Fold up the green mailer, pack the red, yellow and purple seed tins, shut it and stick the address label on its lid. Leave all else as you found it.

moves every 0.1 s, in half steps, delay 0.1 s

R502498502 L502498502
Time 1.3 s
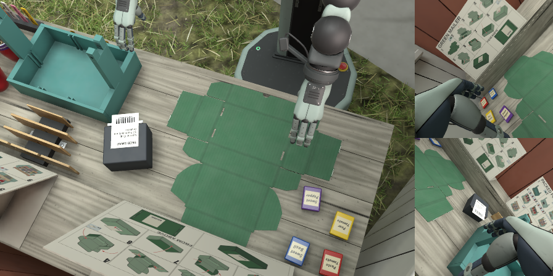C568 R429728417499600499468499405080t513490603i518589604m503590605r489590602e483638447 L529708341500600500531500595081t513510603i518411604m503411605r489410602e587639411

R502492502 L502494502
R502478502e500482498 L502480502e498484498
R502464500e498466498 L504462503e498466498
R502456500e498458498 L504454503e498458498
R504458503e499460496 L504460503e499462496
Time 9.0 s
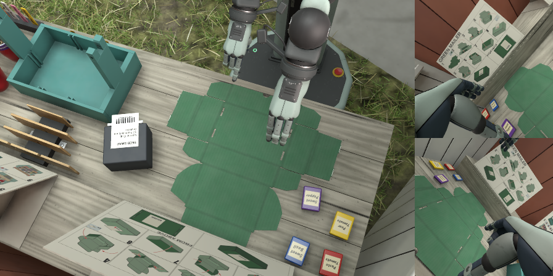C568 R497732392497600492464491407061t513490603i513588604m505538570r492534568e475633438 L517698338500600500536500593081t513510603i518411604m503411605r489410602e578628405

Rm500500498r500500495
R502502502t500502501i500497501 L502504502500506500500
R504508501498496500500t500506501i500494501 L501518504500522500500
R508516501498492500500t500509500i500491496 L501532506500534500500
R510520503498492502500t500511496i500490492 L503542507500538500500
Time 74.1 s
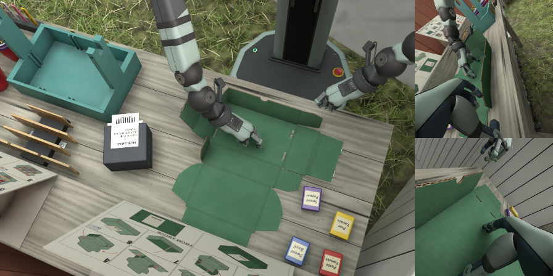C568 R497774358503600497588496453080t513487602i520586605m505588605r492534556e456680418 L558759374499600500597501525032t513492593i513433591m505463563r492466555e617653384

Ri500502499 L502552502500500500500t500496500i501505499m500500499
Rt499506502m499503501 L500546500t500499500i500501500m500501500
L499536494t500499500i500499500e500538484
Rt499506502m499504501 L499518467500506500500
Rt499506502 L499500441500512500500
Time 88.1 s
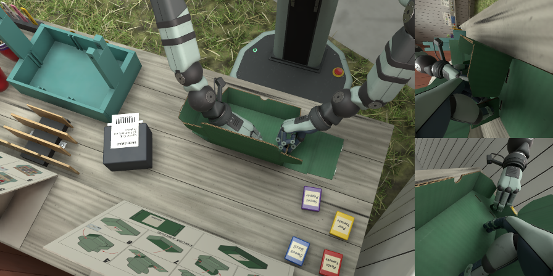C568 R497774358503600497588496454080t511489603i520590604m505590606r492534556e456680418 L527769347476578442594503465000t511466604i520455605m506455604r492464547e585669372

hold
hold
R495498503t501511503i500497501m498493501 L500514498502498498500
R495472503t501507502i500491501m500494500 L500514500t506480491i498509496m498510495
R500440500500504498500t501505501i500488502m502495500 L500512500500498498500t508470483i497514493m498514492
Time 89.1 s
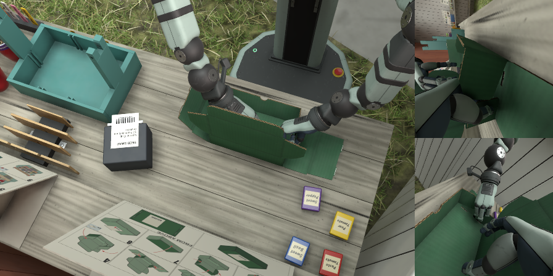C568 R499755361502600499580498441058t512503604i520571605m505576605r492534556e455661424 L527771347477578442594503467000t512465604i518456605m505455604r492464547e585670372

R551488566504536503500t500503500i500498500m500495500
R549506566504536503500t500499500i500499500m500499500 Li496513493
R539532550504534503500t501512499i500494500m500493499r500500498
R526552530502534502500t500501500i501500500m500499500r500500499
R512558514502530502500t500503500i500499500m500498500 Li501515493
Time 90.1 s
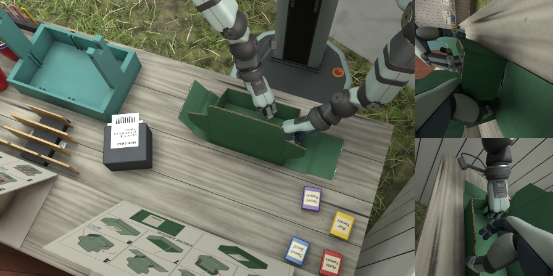C568 R512764376499600503541503409043t513511605i520568605m505567605r492534556e465659420 L527771347477578442594503467000t512465604i519456605m506456604r492464547e585670372

hold
R498498498t499501500
hold
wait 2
R500500500t499502500
R498500498500498500500
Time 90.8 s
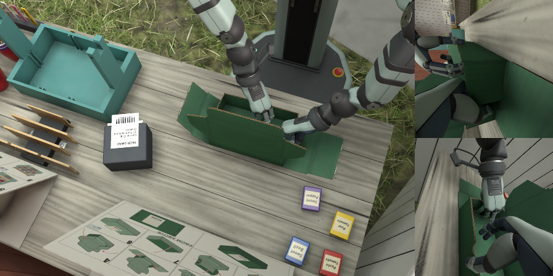C568 R510763372499600503540504409045t513510605i520568605m505567606r492534556e465659420 L527771347477578442594503467000t512465604i517456605m506456604r492464547e585670372

R493500495500494500500t498503499
R493500495
hold
hold
hold
R496498497500496500500
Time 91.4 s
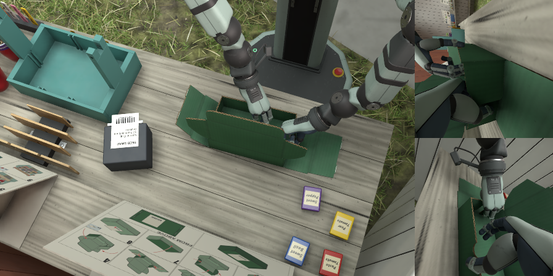C568 R509763372499600503543504410044t512511604i520568605m505567606r492534556e464660420 L527771347477578442594503467000t512465604i517456605m505456604r492464547e585670372

R492498497498492500500t500502500
R492500497
R498500500500498500500
hold
hold
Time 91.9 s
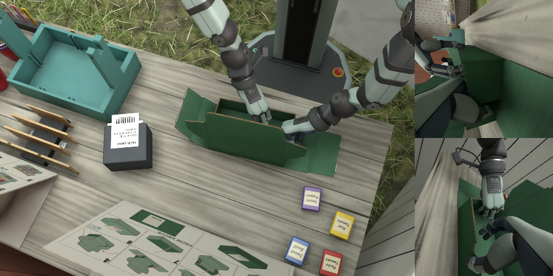C568 R508763371499600503546503411044t512511604i520568605m505567606r492534556e462660421 L527771347477578442594503467000t512465604i517455605m505456604r492464547e585670372

Rt500502501
hold
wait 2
L501514504489498504500
L501516504475494508500
R502500500 L501516504468492509500
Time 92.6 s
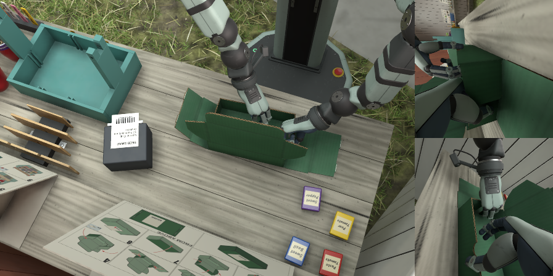C568 R508763371498600503546503411043t513511605i520568605m505567606r492534556e462660421 L527771347476573436595504468000t512465604i517456605m505456605r492464547e585672371

R502498502t500501499 L499516504471492508500
R504486511 L500514502483496506500m498516490
R503468521t500500499 L502514500494500501500
R493444523t500499500 Lt505470483m498515491
R477428521496500497500e468452550
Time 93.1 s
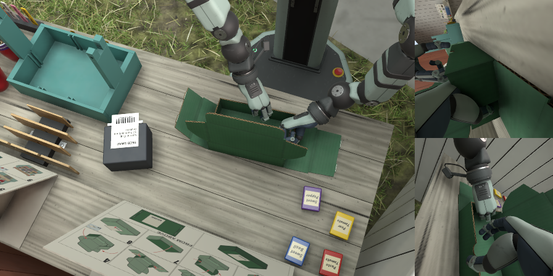C568 R508758374498600503546503411042t513512604i520568605m505567606r492534556e462657423 L526771347475562425596504472000t512465604i517456605m506455605r492464547e586679370

R452428521491502495500t500499500e441460568
R430438524487504494500t500499500e426474580
R413452526485504492500
R405466527483504491500
R401478526483504491500
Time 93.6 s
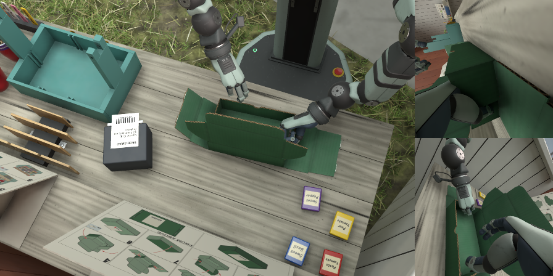C568 R491742380504600492543491410043t513511604i520568605m505567606r492534556e446648442 L526771347476562425596504472000t512465604i517456605m506455605r492464547e586679370

R399486524483504493500
R399492524483502493500
R400496522483502491500
R402508518483504491500
R407524515485504494500
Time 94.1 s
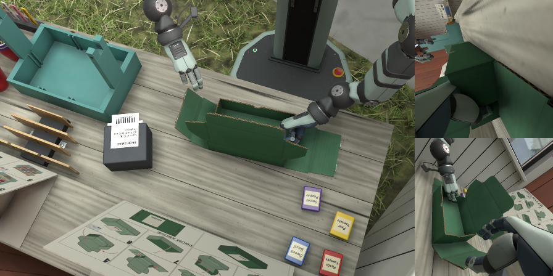C568 R466739385510597477540474412044t513511604i520568605m505567606r492534556e427658470 L526771347476562425596504472000t512465604i517456605m506455605r492464547e586679370

R424552505485504494500
R448574494487504494500
R471580488
R488574486
R506564489498498500500
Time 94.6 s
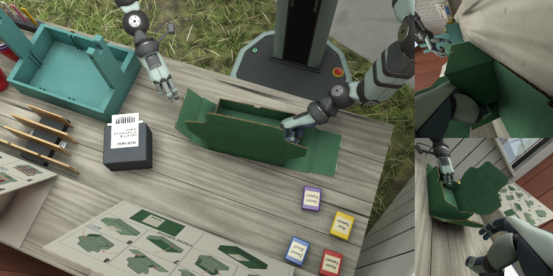C568 R448754385515593465536462415044t513511604i520568605m505567606r492534556e420674475 L526771347476562425596504472000t512465604i517456605m506455605r492464547e586679370

R515554492496494499500
R513532496
R506510499498498500500
hold
hold
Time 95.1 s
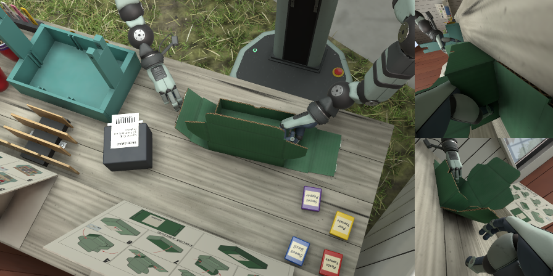C568 R450765383517592463538460417044t513511604i520568605m505567606r492534556e420681467 L526771347476562425596504472000t512465604i517456605m506455605r492464547e586679370

hold
hold
R502498498
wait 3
R525496479504492501500
R548490463504484503500e513492451
R558480462500474500500
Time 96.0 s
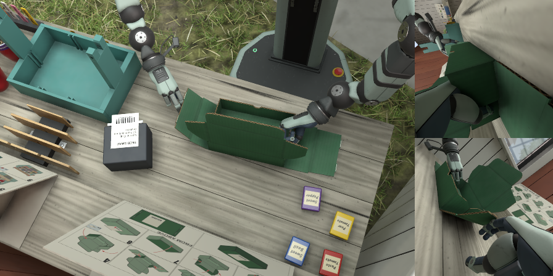C568 R453764380518592465542461418044t513511604i520568605m505567606r492534556e421680464 L526771347476562425596504472000t512465604i517456605m506455605r492464547e586679370

R557470472494466497500 Lt507470483
R554462478493464495500
R550458479493464495500
R539472481495468495500
R528492486497474495500
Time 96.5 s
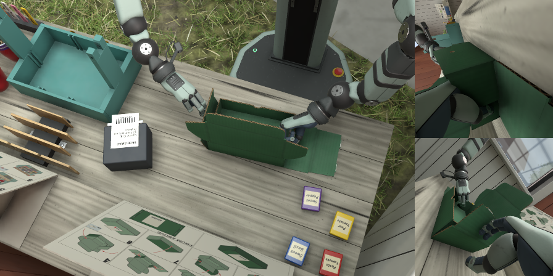C568 R467756373531590468563456436043t513511604i520566605m505567606r492534556e425678454 L526771347476562425596504472000t512465604i517456605m506455605r492464547e586679370

R524500487497476495500i500502500
R524502487498476498500
R524506487500476500500i501504500
R526508488500476500500
R526510488500476502500i501507501
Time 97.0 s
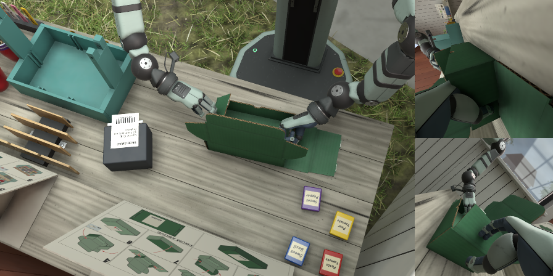C568 R474756370539589475575453453042t513511604i519564605m505567606r492534556e428681445 L526771347476562425596504472000t512465604i517455605m506455605r492464547e586679370

R524512487502476502500i501507501
R522514487503478505500i501508501
R518514488503480507500
R514512490503480508500i501502500m500501500
R513514492503482508500i500498499
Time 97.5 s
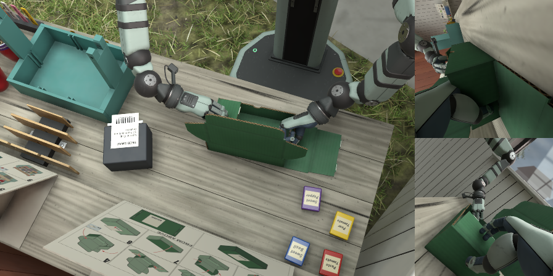C568 R479759367541590485585457470045t513511604i520572606m505566605r492534556e434685436 L526771347476562425596504472000t512465604i517456605m506455605r492464547e586679370

R513516494506488515500i499496499m500503500
R512516498509496524500i499497500m500503501
R510512497508500527500m500503501
R508510499508502527500
R504508499506500517500m500501501
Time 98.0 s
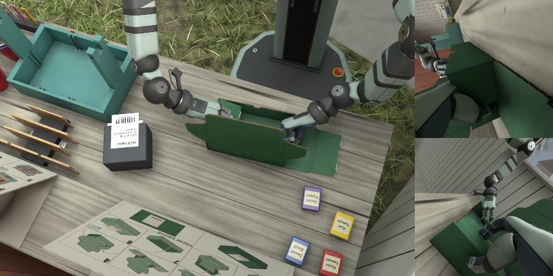C568 R481762366525596493593474475045t513511604i520568605m505569605r492534556e441681429 L526771347476562425596504472000t512465604i517456605m506455605r492464547e586679370

R500504500501500506500m500500501
Rm500499501
Rm500498500
hold
R500502500501500504500t500502500m500499499
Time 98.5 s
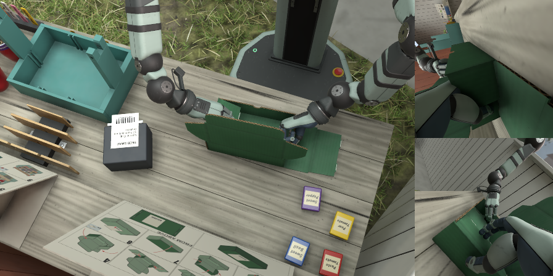C568 R481762366521598494594479474045t513511604i520568605m505570606r492534556e443677427 L526771347476562425596504472000t512465604i517456605m506455605r492464547e586679370

R502506500506500517500t500505500
R504512499508500529500
R504516499509500534500t500504500
R504520501511500536500t500504500
R502522500511500536500
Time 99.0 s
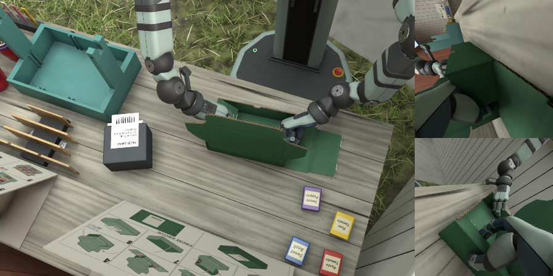C568 R481765366500600500596500473041t513515604i520568605m505570605r492534556e450671423 L526771347476562425596504472000t512465604i517456605m506455605r492464547e586679370

R502520500509500536500t500505500i500497500m500497500
R500516500509500536500t500505499i500496500r500500498
R500514502509500536500t500505499i500495500m500496500e556492478
R500508500505500523500t500505499i500495500m500496500r500500498e534498487
Rt500505499m500496499
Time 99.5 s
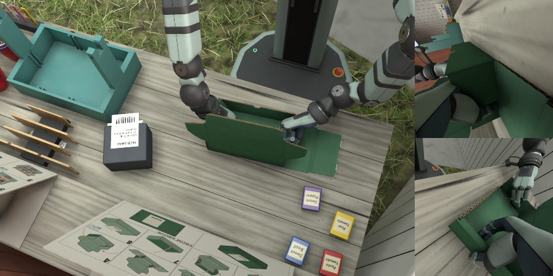C568 R480769366468594509591533475032t513520604i520564605m505566605r492534554e466666416 L526771347476562425596504472000t512465604i517456605m506455605r492464547e586679370

Rt501507499i500496499m500496499r500500499
Rt501508499i500496499m500496499r500501498
Rt500508498i500495499
Rt500509498i499495499m500496499
Rt500510497i499494499m500496499r500500499
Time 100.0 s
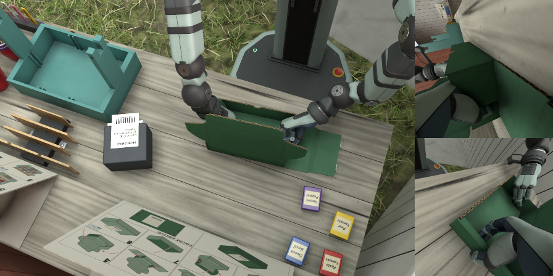C568 R479770366467594509590534475025t513523603i520561605m505562604r492535552e468666416 L526771347476562425596504472000t512465604i517456605m506455605r492464547e586679370

Rt501511497i499494499m500496499r500500499
Rt501512497m500496499 Lt508470482
Rt501513497i500495500r500500499
Rt501515496i500495499m500497499
Rt501516496i500494499m500496500r500500499
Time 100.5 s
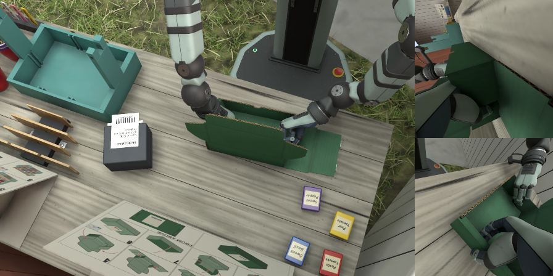C568 R479770366467594509590534474019t513525603i519558605m505557603r492535551e468666416 L526771347476561425596504472000t512465604i517455605m506455605r492464547e586679370

Rt501517494i499493498m500495499
Rt501518494i499493498
Rt502519493i499493498m500495499
Rt502520492r500501499
Rt502522491i500494499m500496499
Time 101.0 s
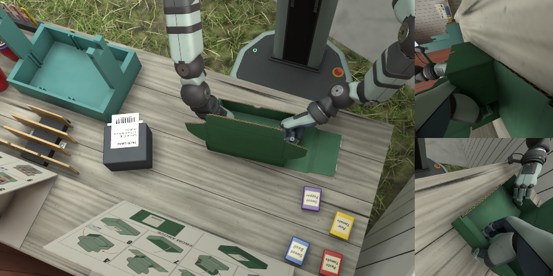C568 R479769366467594509590535474012t513528603i519552603m505552603r492535550e467666416 L526771347476561425596504472000t512465603i517455605m506455605r492464547e586679370

Rt502523491i500494499m499496499
Rt502524490m499496499r500500499
R508500499501500496500t503525489i499494498
R500496502496500483500t503526488i499494498m500496499
R493492503491500468500t503527487i499494498
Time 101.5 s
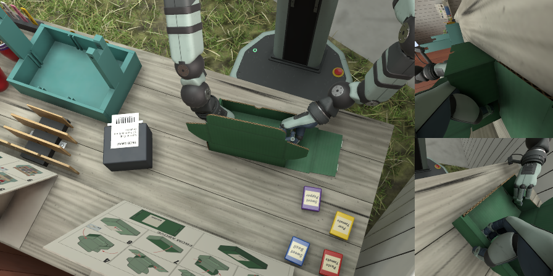C568 R479769366468594509591533475006t513530603i519549603m504549602r491537549e467666416 L526771347475561425596504472000t512464603i517455605m506455605r492464547e586679370

R490492503489500462500t504528486m500496499r500499499
R488492502489502462500t504531484r500499499
R486492502488504460500i499494498r500499499
R484494502488504460500t504532484r500499499
R482496501491506462500
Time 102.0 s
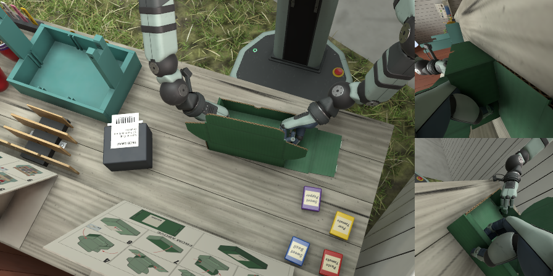C568 R479768367499600500597501476009t512526605i519547603m505547602r491541553e453671422 L527771347476561425596504472000t512465603i517455605m506455605r492464547e586679370

R482498501492506469500t504534483
R486500502495506479500i500495498 L504516503t508471483m498516490
hold
Rt504536482
hold
Rt502527490i499497499m500498499r500498498
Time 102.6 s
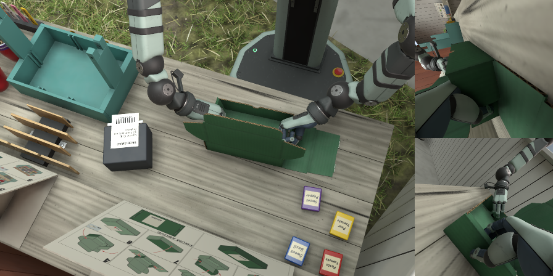C568 R478767367514599495596485477010t512524605i519547603m505547603r490543555e445678426 L526771347476561425596504473000t512465603i517455605m505455605r492464547e586679370

R492500497503506496500t500508498i500499500m500499500r500499499
R497500495504506501500t500499500i500501500m500501500r500500501
R501504494506506513500r500499500
R507506495508504525500t500499500i500501500m500501500r500499500
R510506497511502532500m500501500r500500499
R510506497511502534500t500497500i500503500m500503500r500501500
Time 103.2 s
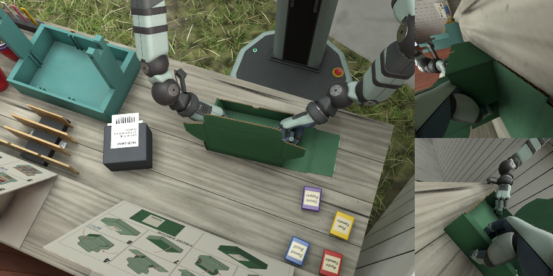C568 R478768366503600498596497474014t513522605i519549604m505549603r490542555e449674423 L526771347476562425596504473000t512465603i517455605m505455605r492464547e586679370

R508508499509502534500t500494499i500509501m500509501r501497500
R506508499509500532500i500513501m500513502r501495501
R504508501509500532500t500497499i500514501m500514502r501495500
R504506501508500527500t500501500i500511500m501511501r500496500
R504504501504500517500r500496500
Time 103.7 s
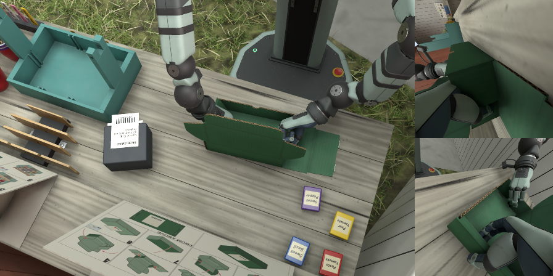C568 R479770366475597507593526474030t512516605i519559605m505559604r491539556e465667417 L526771347476562425596504473000t512465603i517455605m505455605r492464547e586679370

Ri500497500r500496500
Ri500496500
Ri501500500
Rt501514497i500496499m499494499r500500499
Rt502526492i499489498m499488497r500500497
